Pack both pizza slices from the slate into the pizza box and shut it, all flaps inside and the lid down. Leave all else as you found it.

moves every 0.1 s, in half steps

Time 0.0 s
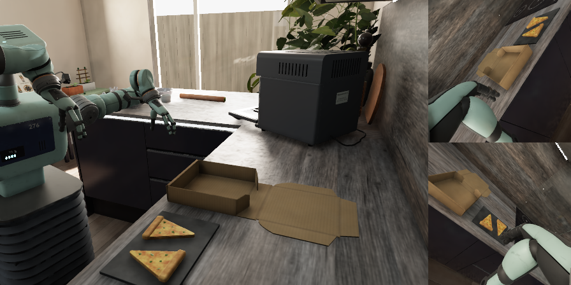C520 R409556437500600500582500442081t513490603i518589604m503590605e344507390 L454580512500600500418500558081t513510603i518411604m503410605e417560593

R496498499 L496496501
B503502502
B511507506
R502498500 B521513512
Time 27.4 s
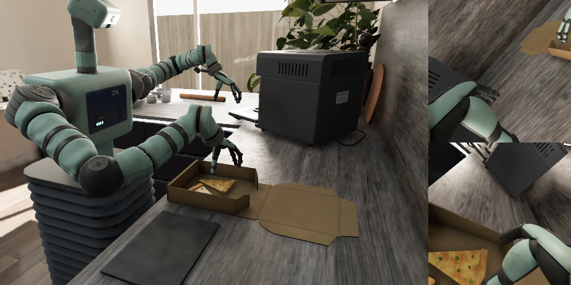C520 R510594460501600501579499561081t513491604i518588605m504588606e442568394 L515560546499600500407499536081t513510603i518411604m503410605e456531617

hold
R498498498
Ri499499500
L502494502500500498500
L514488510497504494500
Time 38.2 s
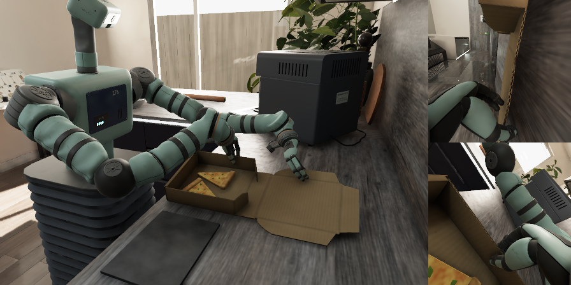C520 R518594472523597511537481591000t513534605i517545605m504545606e445574404 L570600454553575460538522590038t513486604i518435605m504436605e495573528

L493490495526498489500t500493499i500504500m500502500
L493492497515498493500t500487498i500508499m500503499
Lt500482497i500512499m500505499
L496496501
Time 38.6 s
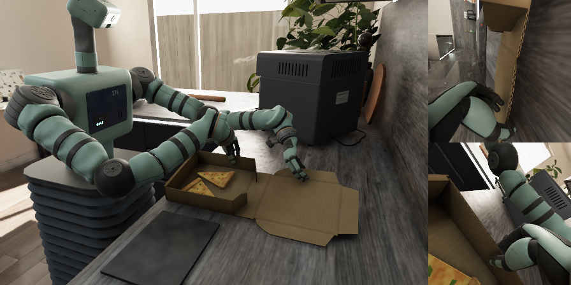C520 R518594472523597511537481591000t513534605i517545605m504545606e445574404 L570599454558576471538506592034t514483604i517435605m504438605e496571528

Lt499489498i501509499
L496496501502500500500t499496499i501504499m500500501
Lt499499500i501502500m500498501
L494496499504500499500
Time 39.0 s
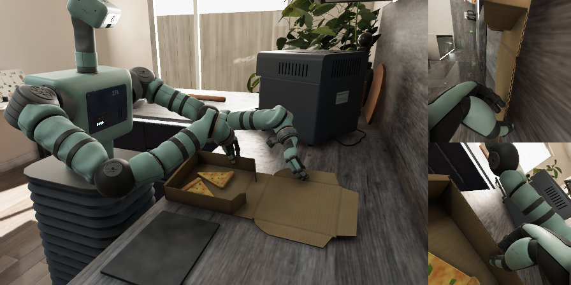C520 R518594472523597511537481591000t513534605i517545605m504545606e445574404 L570599454558576471538506592026t514478604i517439605m504441605e496571528

L491496496515500493500t499493498i500506499m500501499
L490494492526502489500t500486496i500510498m500504499
L488492492530502488500
L488492492532500488500t500484495i501512497m500505499
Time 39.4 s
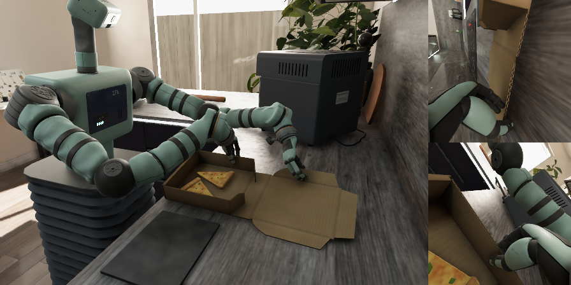C520 R518594472523597511537481591000t513534605i517545605m504545606e445574404 L569598453562576482539489591021t514475603i516441605m504443604e496568526

L488492492532500488500i501511497m500505499
L488492492532500488500i501512497
L488492492532500486500t500489497i501513497
L488492492532500486500
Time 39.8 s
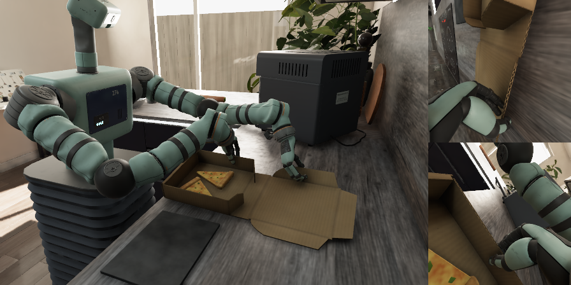C520 R518594472523597511537481591000t514534605i517545605m504544606e445574404 L568597451568573497538468587015t514472602i517441605m504447603e496563520

L488494492532500488500
L489494494530500488500t501489497i500512497m500502500
L491494498519500492500i500512497
Lt502489497i500512497m500502500
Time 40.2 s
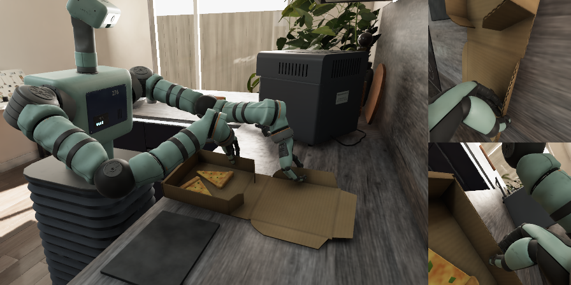C520 R518594472523597511537481591000t514534605i517545605m504545606e445574404 L567596450574566513534447577010t514469602i517444605m504449603e495558514

L494498503504500499500i500513496m500502500
hold
Lt502490497i499513496m500502500
hold
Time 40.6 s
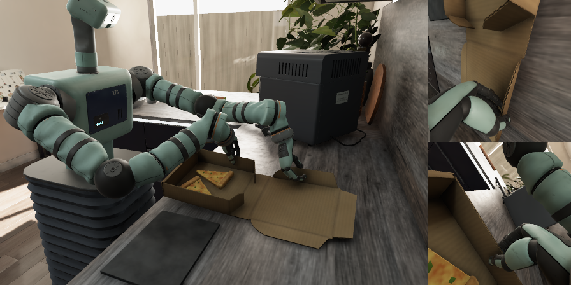C520 R518594472523597511537481591000t514535605i517545605m504545606e445574404 L567596450574566513535446577008t514468602i518445605m504451603e495558513

L496496503500500498500
R500500500498500500500 L497500505494500499500t502489497i500513496m500501500
R500506502496500501500t499514495m499493496 L498506509486500503500
R501512506492500503500 L501512516474500505500
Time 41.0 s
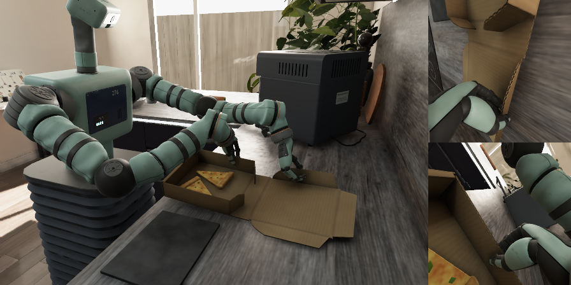C520 R518595472523597509537483591000t513534605i517545605m504545606e445574404 L567597450573567509535451579006t514467603i517447605m504452603e495561516

R502520510487500506500 L502518524460500505500t502488496i500513496m500502500
R504526509483502507500 L505524529449500508500
R504528511483502505500 L505524529445500508500
R501522508485500505500 L503520526452500507500t502488495i500513495m500503499
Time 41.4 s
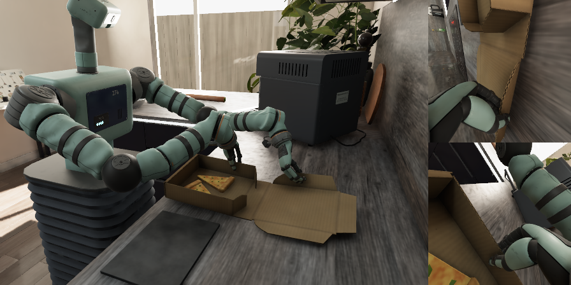C520 R519601474518598498537495593000t513534605i517545605m502544606e448572408 L568602455569570484537484591003t514466603i517449605m504453604e495574530

R501516504489500504500 L502514520466500504500
L500506510482498501500
hold
hold
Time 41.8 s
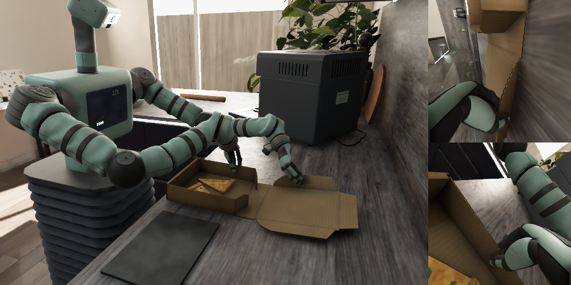C520 R519603475516598494537500593000t513534605i517545605m502545606e450571410 L569604457568568473537500593002t514466602i518450605m504454603e493579534

hold
Rt500511496i500494498m501495498
R500496498t500504499i500498499m500498499
R500492498t500499500i500501500m500501500
R498486498t500499500i500501500m500501500
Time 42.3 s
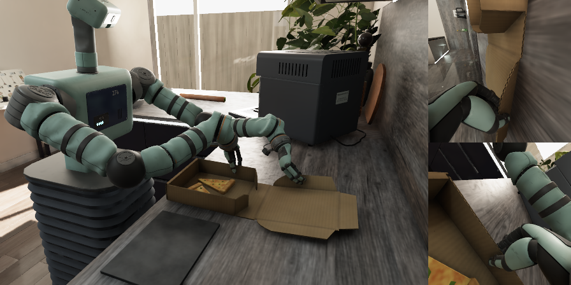C520 R519603475516598494537500593000t513533605i518545605m502545606e450571410 L569605457568568473537500593002t514466602i518450605m504454603e493579534

R498472498t499499500i500502500m500502500
R498458498t499498500i500503500m500503500 Lt502491497i499510497
R500442490t499495499i500506500m500506499 Lt502494498i499508497m500499500
R506434477498500498500t500489498i500511500m500510499
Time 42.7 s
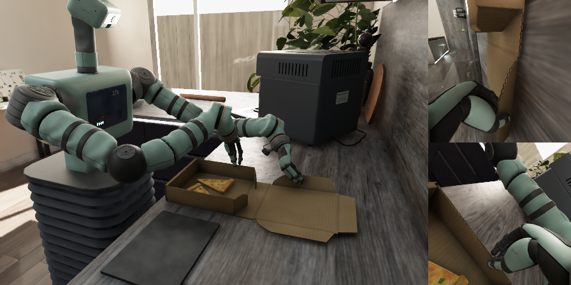C520 R520594474516598493538500593006t513530605i518549605m502548606e451566409 L569605457568568473537500593001t515466603i517450605m504455603e493580534

R516452452496500491500t500486499i500515500m501512499 Lt501493498m500500501
R523480429495502487500t500483499i500518500m501513500 Lt501497500i500505499m500499501
R527496416493502485500t500483500i500519500m501515500
R527500416493500485500t500482500i500519500m500517500 Lt500496499
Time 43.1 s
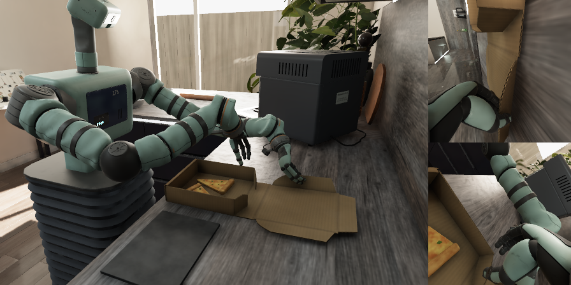C520 R525589460525596490538500592040t512513604i518568605m503564605e449563402 L569605457568568473537500593003t516468604i517450605m504454604e493580534

R526502420494500487500t501484501i500519500m500520500 Lt500494498
R523502429495502487500t501484500i500512500m500521500 L496496501
R516500446496502491500t500487499i500507499
R510500466497500494500i500503499
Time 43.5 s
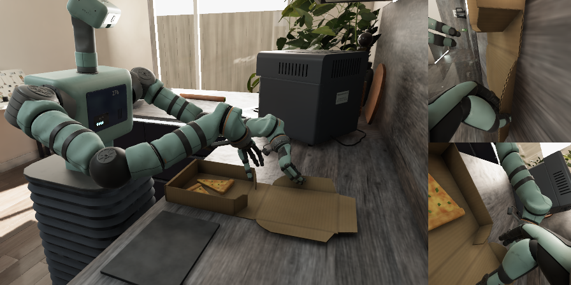C520 R531589444533593486539500592081t513493604i518587605m503587606e446564398 L569605457568568473537500593003t516467604i517450605m504453604e493580534

R503498483497500496500
hold
hold
hold
